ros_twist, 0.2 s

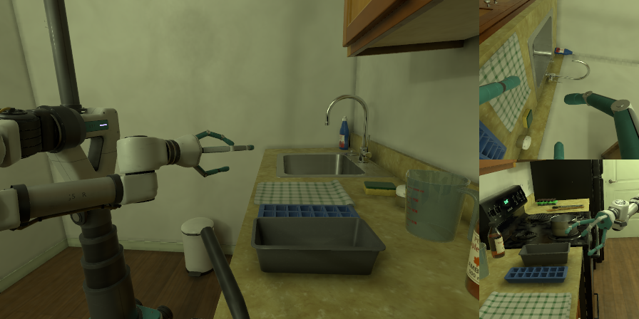R 523 73 208, 41 91 -12, 40 -5 92, 90, tips 0 -69 200, 13 8 200, -60 35 200. Base. Camera 781 -602 337, -32 92 -22, 95 32 -5

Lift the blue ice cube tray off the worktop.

twist: {linear: {x: 0.037, y: -0.018, z: -0.067}, angular: {x: 0.29, y: 0.24, z: -0.57}}
gripper: {position: 0.090}
thumb: {thumb_x: 0.000, thumb_y: 0.000, thumb_z: 0.000}
index: {index_x: 0.000, index_y: 0.000, index_z: 0.000}
middle: {middle_x: 0.000, middle_y: 0.000, middle_z: 0.000}
cmd_vel: {linear: {x: 0.000, y: 0.000}, angular: {z: 0.00}}
